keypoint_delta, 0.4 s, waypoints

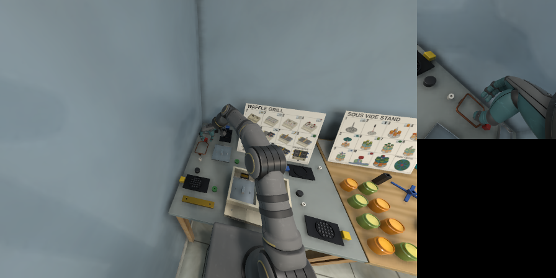R -7 552 545, 0 100 0, -96 0 29, 30, tips 13 18 105, 20 61 105, 6 61 105. Base. Camera 695, 0 71 70, 100 0 0

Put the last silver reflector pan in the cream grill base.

R588564513497499501505499498t500500500i500500500m500500500
